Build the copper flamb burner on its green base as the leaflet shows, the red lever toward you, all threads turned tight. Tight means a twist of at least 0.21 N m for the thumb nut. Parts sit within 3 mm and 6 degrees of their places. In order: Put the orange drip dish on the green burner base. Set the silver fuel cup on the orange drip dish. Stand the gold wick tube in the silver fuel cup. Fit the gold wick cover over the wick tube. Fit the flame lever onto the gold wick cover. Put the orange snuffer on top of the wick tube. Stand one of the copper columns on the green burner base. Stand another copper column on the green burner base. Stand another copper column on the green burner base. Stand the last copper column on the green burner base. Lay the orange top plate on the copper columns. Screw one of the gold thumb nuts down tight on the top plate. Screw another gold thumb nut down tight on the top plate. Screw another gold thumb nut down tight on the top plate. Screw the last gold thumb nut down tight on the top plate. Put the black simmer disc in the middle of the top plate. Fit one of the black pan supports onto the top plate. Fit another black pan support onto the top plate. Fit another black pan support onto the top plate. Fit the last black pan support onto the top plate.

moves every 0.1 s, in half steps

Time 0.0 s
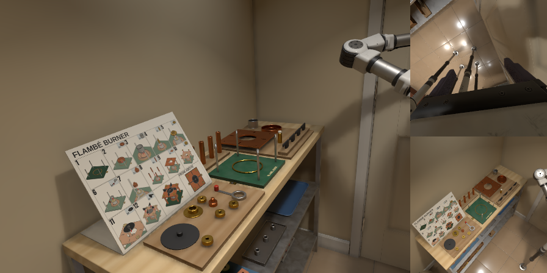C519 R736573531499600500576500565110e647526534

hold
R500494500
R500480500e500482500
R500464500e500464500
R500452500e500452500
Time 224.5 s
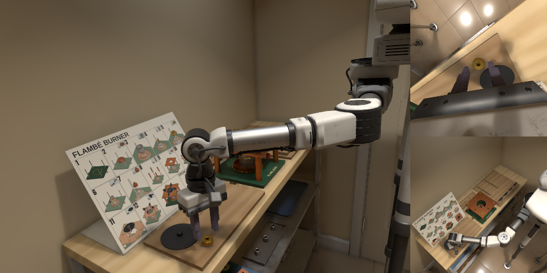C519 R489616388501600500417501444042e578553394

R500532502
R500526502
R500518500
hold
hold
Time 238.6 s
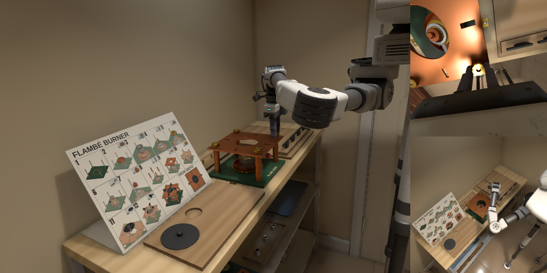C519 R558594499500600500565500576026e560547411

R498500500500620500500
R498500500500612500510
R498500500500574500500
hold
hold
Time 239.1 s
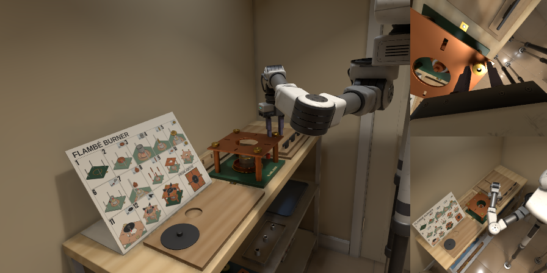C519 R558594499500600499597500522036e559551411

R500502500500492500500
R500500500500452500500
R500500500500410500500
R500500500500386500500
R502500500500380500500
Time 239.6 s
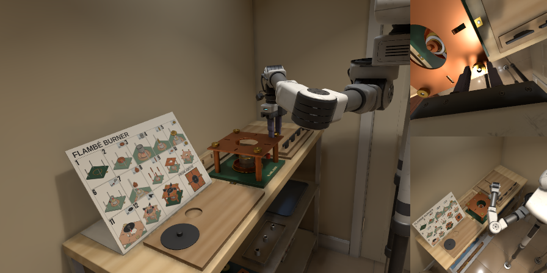C519 R558594499500600499566501575036e560547411

R502500500500378500500
R500500500500380500500
R500500500500380500500
R500500500500380500500
R500500500502380500500
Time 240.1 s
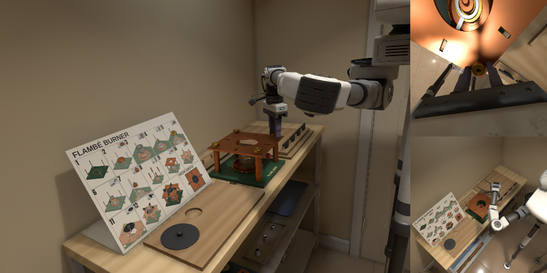C519 R558594499500600499467501594036e562538410

R500500500502380500500
R500500500500378500500
R500500500500380500500
R500500500500380500500
R500500500502380500500
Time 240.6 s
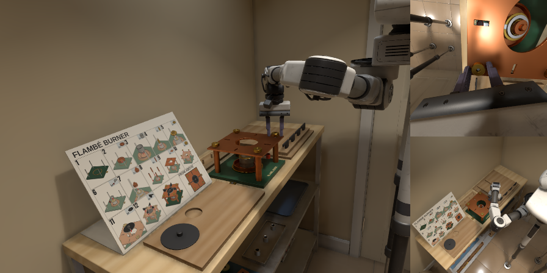C519 R558594499500600499402500518036e565528410

R500500500502380500500
R500500500500380500500e502492498
R500498500500378500500
R500500500500378500500e498504498
R500500500500380500500e498504500
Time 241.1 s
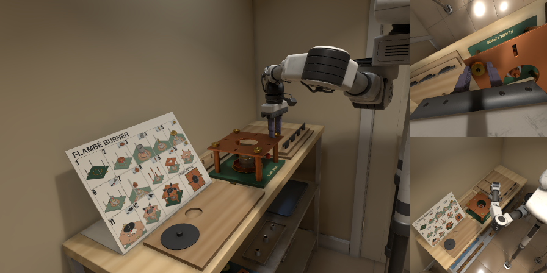C519 R558594499500600499437499423036e566523411

R500500500500380500500e498504498
R498500500500380500500e498504498
R500500500500380500500e502496500
R500500502500380500500e496510498
R500500500500380500500e502496500
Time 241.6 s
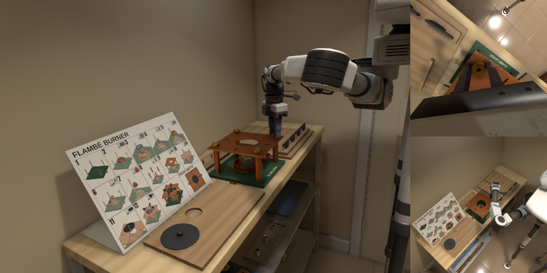C519 R558594499500600499526499403036e566525411

R500500500500380500500e504488500
R500500498500386500464e502498500
R500500500500426500500
R500500500500470500500e496510498
hold
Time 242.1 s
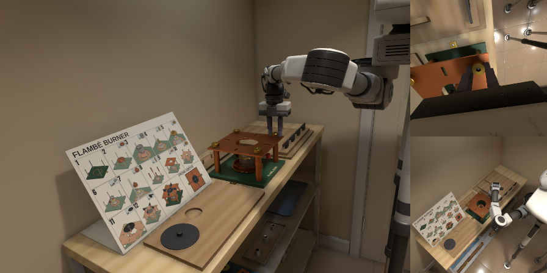C519 R558594499500600499585500447026e566525411

hold
hold
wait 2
R500500502500546500500
R500500502500594500500
R500500502500620500500
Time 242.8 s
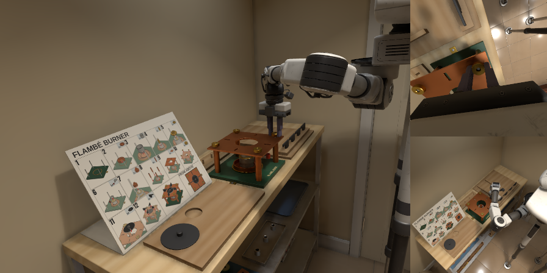C519 R558594499500600499565499424026e565528410

R500500502500622500500
R500500500502622500500e490546499
R500500500500622500500
R500500500500622500500
R500500500500622500500
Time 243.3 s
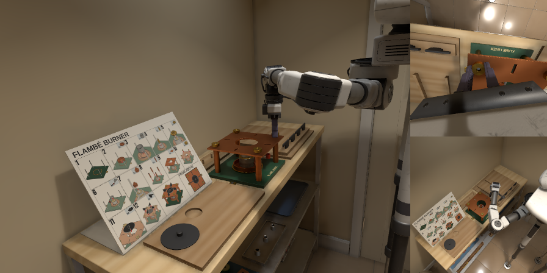C519 R558594499500600499465499406026e562538410

R500500500500620500500
R500500498500620500500e492542503
R500500498500620500500
R500500498500622500500
R498500498500622500500
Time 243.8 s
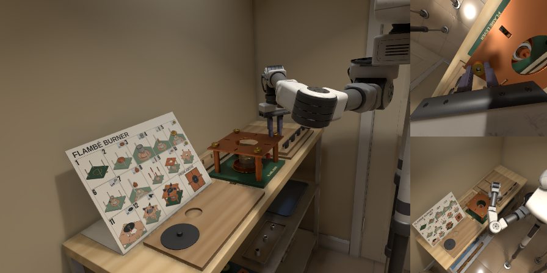C519 R558594500500600500401500485026e560547411

R498500498500622500500e502494500
R498500498500620500500
R498500498500620500500
R496500498500620500500e502494500
R496500498500620500500e504484496
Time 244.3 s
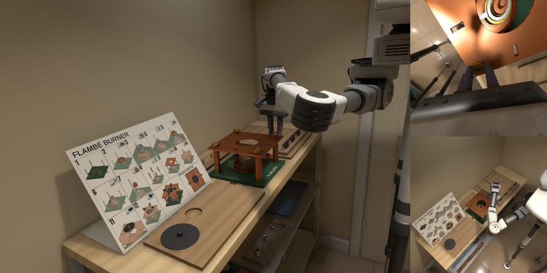C519 R558594500500600500430500572026e560548411

R496500498500620502500
R496500498500622502500
R496500500500622502500e502490496
R496500500500620502500
R496500500500620500500e500500500
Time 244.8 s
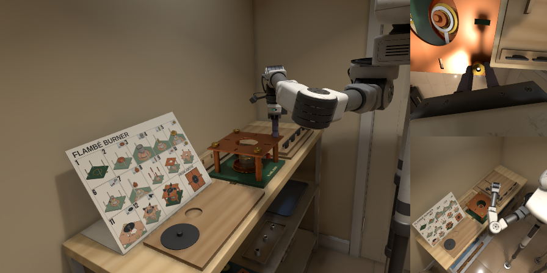C519 R559594499500600499539500592026e560547411

R496500500500622500500
R496500502500622502500
R496500502500612500510
R496500502500572500500
R498500502502530502500
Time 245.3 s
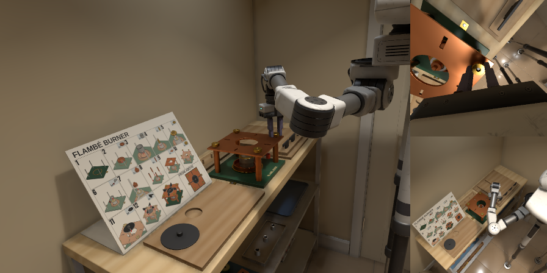C519 R558594499500600499596500526026e559553412

hold
hold
hold
R500500500500492500500
R500500500500452500500
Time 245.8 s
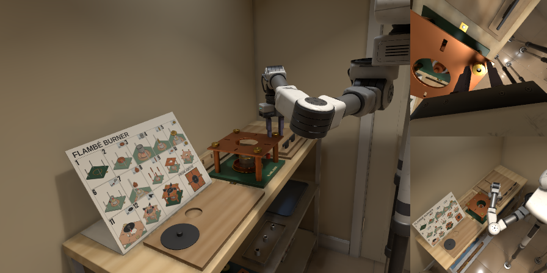C519 R558594499499600500598501522036e559553411

R500500500500410500500
R500500500500386500500
R500500500500380498500
R500500500500378498500
R500500500500380500500
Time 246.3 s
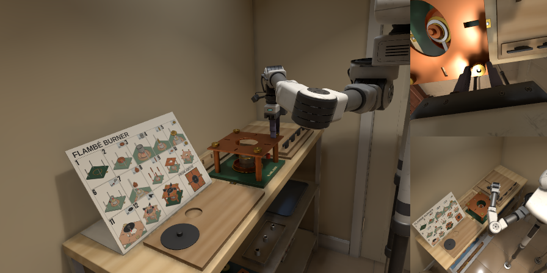C519 R558594499500600499541501591036e560546411

R500500500500380500500
R500500500500380500500
R500500500502380500500
R500500500502380500500
R500500500500378500500
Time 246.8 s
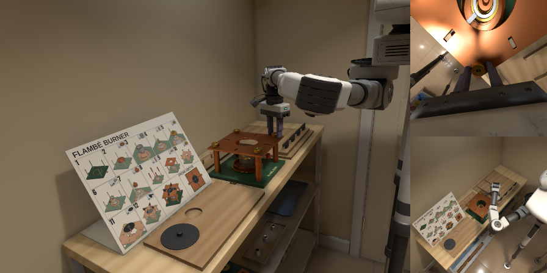C519 R558594499500600500441500581036e562537410

R500500500500378500500
R500500500500380500500
R500500500500380500500
R500498500500380500500
R500500500502380500500
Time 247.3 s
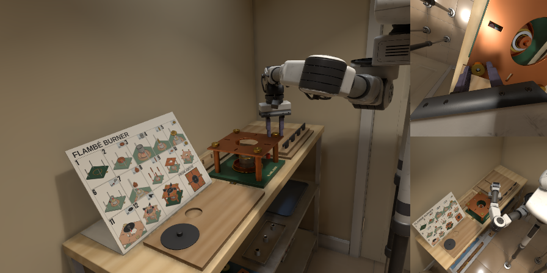C519 R558594499500600499401500488036e565527411

R500500500502380500500e508484499
R500500500500380500500e498504496
R500500500500380500500
R500500500500380500500e498504500
R500500500500378500500e500500500
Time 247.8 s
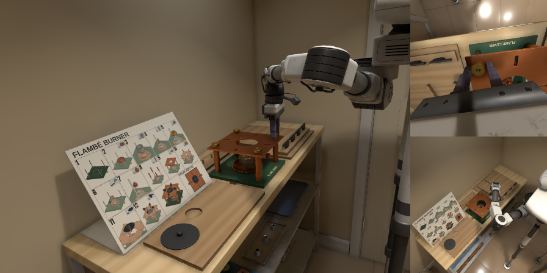C519 R558594499500600499462499408036e566524411

R500500500500378500500e498506496
R500500500500380500500e500500500
R500500500500380500500
R500500500500380500500e500500498
R500500500500388500464e498504498
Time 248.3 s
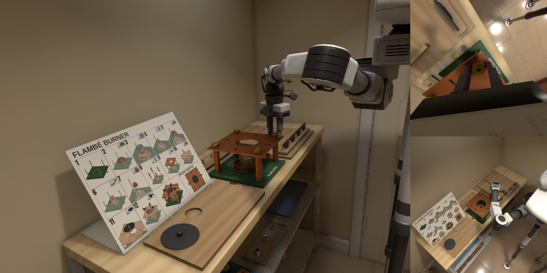C519 R558594499500600499562500421036e566523411

R500500500500426500500
hold
R500500500500494500500
hold
hold
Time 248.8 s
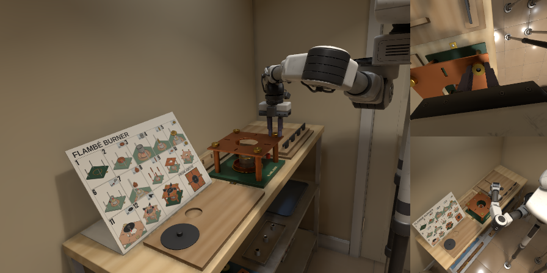C519 R558594499500600499584500446026e566523411

hold
hold
R500500502500548500500
R500500502500594500500
R500500502500620500500
R500500500500622500500e487548495
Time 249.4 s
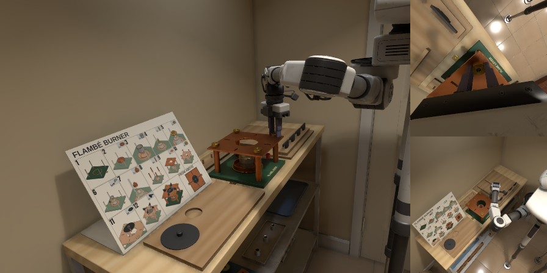C519 R558594499500600499546499411026e565528410

R500500500500622500500
R500500500500620500500
R500500500500620500500
R500500500500620500500
R500500500500622500500
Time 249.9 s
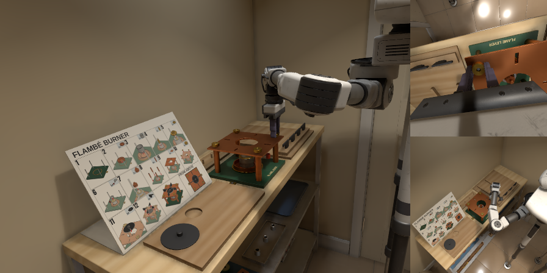C519 R558594499500600499445499416026e562538410

R500500500500620500500
R500500498500620500500e494538499
R498500498500620500500
R498500498500622500500
R498500498500622500500e498518502
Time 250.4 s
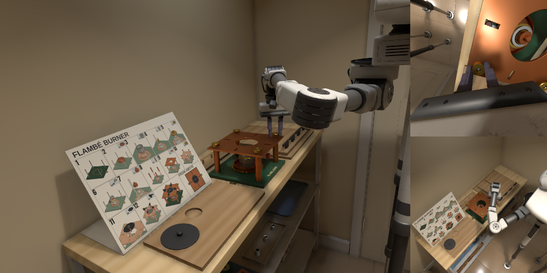C519 R558594500500600500402500518026e560547411

R498500498500620500500e502494498
R498500498500620500500
R498500498500620500500
R498500498500620500500e500502502
R496500500500620500500e502486498
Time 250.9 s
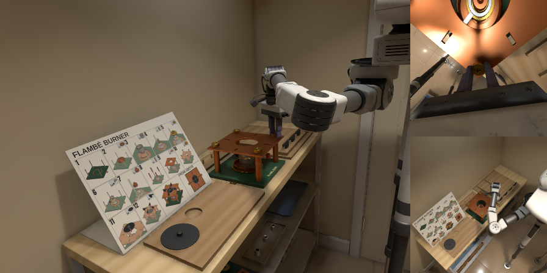C519 R558594499500600500467500594026e560549411

R496500500500620500500
R496500500500620500500
R496500500500620500500e502490496
R496500500500620500500e505480494
R496500500500620502500
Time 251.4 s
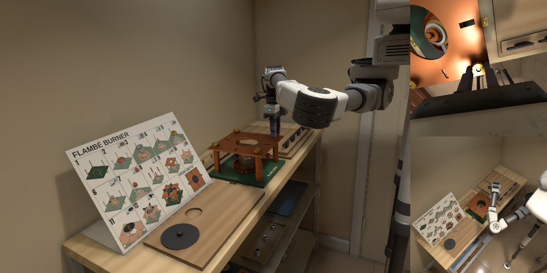C519 R558594499500600499565500576026e560547411

R496500500500622500500
R498500500500614500510
R498500502500574500500
hold
hold
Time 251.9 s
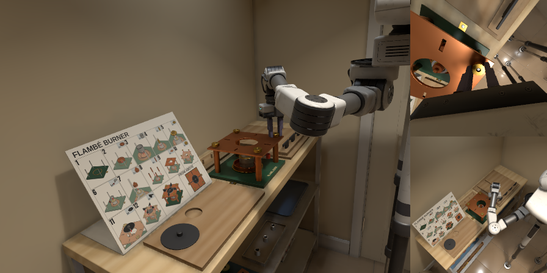C519 R558594499500600499598500521034e559552411

R498500500502500500500
hold
R500500500500492500500
R500500500500450500500
R500500500500406500500
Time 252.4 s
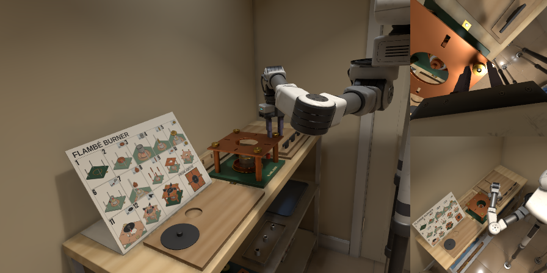C519 R558594499500600500591500541036e560551411

R500500500500382500500
R500500500500378500500
R500500500500376500500
R502500500500374500500
R500500500500374500500
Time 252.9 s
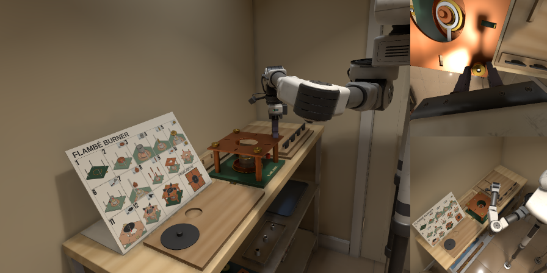C519 R558594499500600499506501600036e561542410

R500500500500376500500
R500500500502376500500
R500500500502376500500
R500500500500376500500
R500500500500376500500
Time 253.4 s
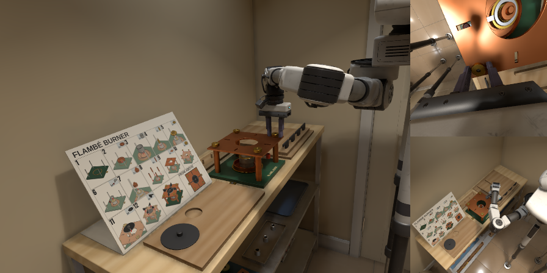C519 R558595499500600499415500552036e564533410

R500500500502376500500
R500500500502376500500
R500500500500376500500
R500500500500376500500e500494500
R500498500502376500500e500502498
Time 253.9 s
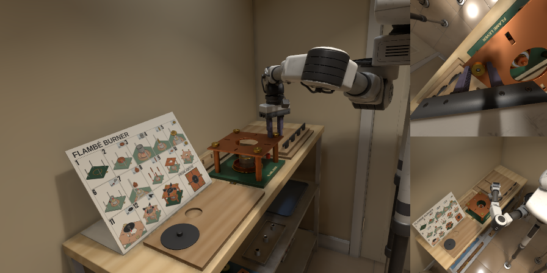C519 R558595499500600499414499448036e566524411

R500500500502384500492
R500500500500424500500
R500500500500468500500
hold
R500500500500500500492
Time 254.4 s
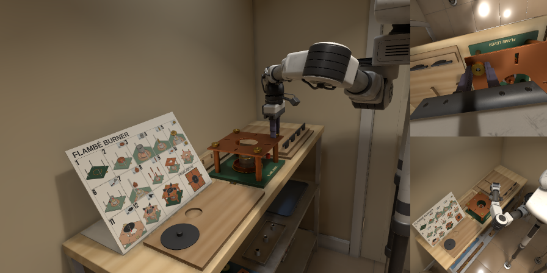C519 R558595499500600500446500416026e567521411

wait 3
R500500498500500500492
hold
hold
R500500500500548500500
R500500500500596500500
R500500498500622500500
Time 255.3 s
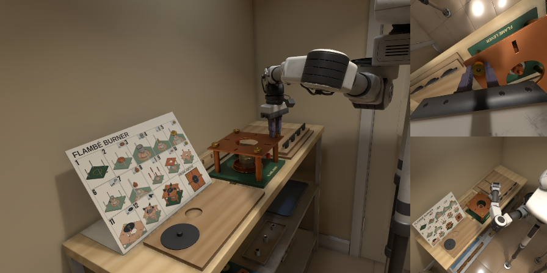C519 R558595500500600500416500446026e566525411

R500500498498624500500
R498500498498624500500
R498500498500624500500
R498500498500624502500
R498500498500624502500
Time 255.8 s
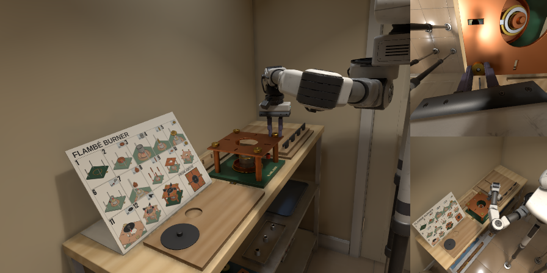C519 R558595500500600500413500549026e563536410

R498500498500624502500
R496500498500624502500
R496500498500624502500
R496500500500624502500
R496500500500624502500
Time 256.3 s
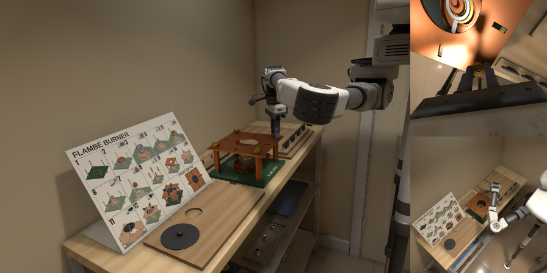C519 R558595499500600499503501600026e561544410

R496500500500624502500
R496500500500626500500e496520502
R498500500500620500500e502492496
R500500498500580500492
R500500498500536502500
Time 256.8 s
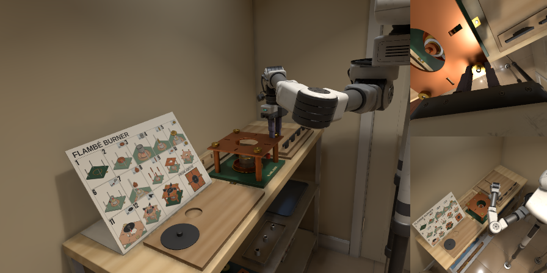C519 R558595499500600500579500562028e560547410

hold
hold
hold
hold
R498500498500498500510
R498500498500498500509
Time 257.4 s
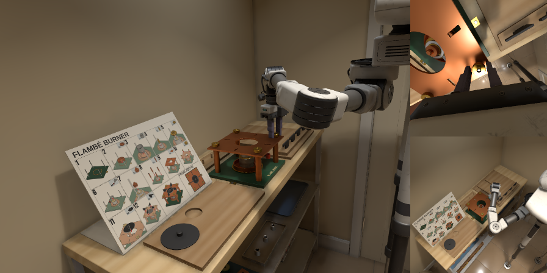C519 R558595499500600500580501560037e560547410

hold
hold
hold
hold
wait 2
R500478500
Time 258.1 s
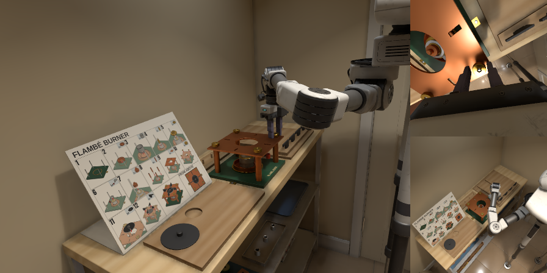C519 R558595499500600500579500561036e560547410

R498458496500498500497
R482448478500490500500
R462452458500482500500e534474465
R441466435500472500500e555458452
R430480420500464500500e564462449
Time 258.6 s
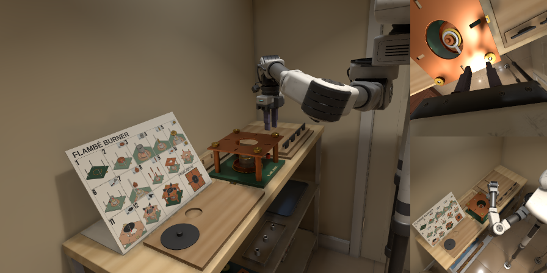C519 R551584492500600500572500570033e567540404

R425492413500462500500e562482450
R423500413500462500500e548502461
R423506413498462500500
R423510413498460500500
R425514413500462500500
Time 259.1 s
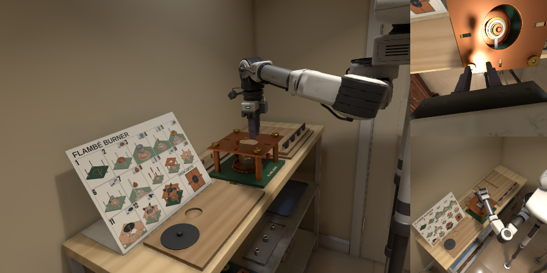C519 R534584472501600500548500588033e579539395

R425516413500462502500
R425518413500462502500
R423518413498462502500
R425520413498462500500
R425522415500462500500
